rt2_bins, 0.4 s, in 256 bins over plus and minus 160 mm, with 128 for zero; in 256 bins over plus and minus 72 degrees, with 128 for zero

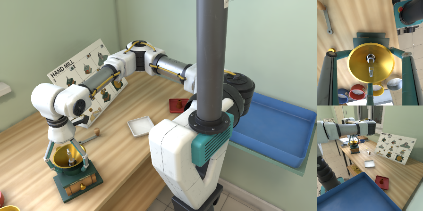R 422 173 97, 1 0 -100, -76 65 0, 72, tips 0 -40 199, 37 22 200, -37 22 200. Base. Camera -174 364 788, 54 -58 -61, -73 -68 0

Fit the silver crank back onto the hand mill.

0 128 128 128 128 128 128 115 128 116 128 138 134 128 118 134 128 128 128 128
